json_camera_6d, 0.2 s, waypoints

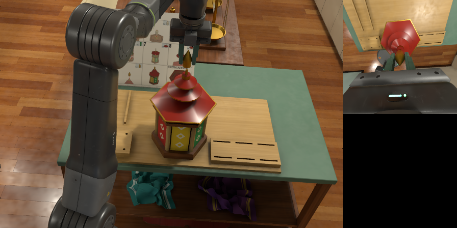R 47 -158 1107, -6 71 70, 100 7 2, 26. Base. Camera 1039, 6 -70 -71
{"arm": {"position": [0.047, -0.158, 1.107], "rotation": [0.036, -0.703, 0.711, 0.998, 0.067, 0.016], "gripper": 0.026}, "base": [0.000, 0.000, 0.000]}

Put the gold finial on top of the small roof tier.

{"arm": {"position": [0.046, -0.156, 1.110], "rotation": [0.036, -0.704, 0.710, 0.998, 0.067, 0.016], "gripper": 0.000}, "base": [0.000, 0.000, 0.000]}
